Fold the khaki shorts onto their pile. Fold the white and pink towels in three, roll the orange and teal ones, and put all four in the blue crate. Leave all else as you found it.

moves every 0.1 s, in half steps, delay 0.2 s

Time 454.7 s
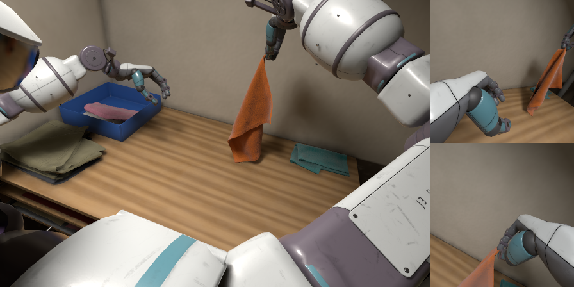C536 R550556461499596528532474591000t521554652i530570654m506557653e594545324 L459608471565570471451509413045t521475653i530409655m506410655e331611389

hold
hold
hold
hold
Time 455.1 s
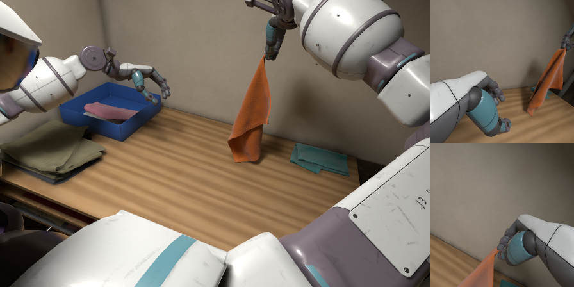C536 R550556461499596528532474591000t521554652i530570654m506557653e594545324 L459608471565570471451509413045t521475653i530409655m506410655e331611389

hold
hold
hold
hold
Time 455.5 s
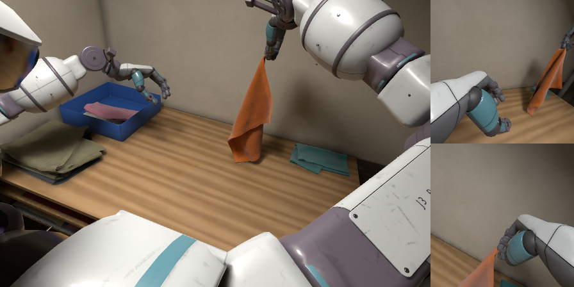C536 R550556461499596528532474591000t521554652i530570654m506557653e594545324 L459608471565570471451509413045t521475653i530409655m506410655e331611389

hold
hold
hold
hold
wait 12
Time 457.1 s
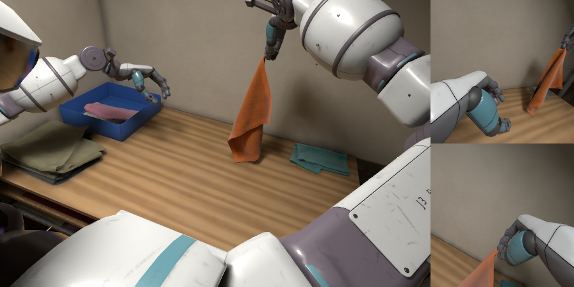C536 R550556461499596528532474591000t521554652i530570654m506557653e594545324 L459608471565570471451509413045t521475653i530409655m506410655e331611389

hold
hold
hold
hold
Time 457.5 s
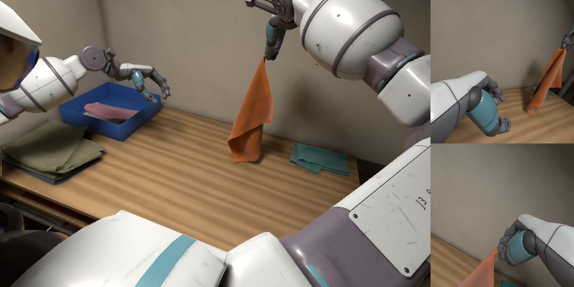C536 R550556461499596528532474591000t521554652i530570654m506557653e594545324 L459608471565570471451509413045t521475653i530409655m506410655e331611389

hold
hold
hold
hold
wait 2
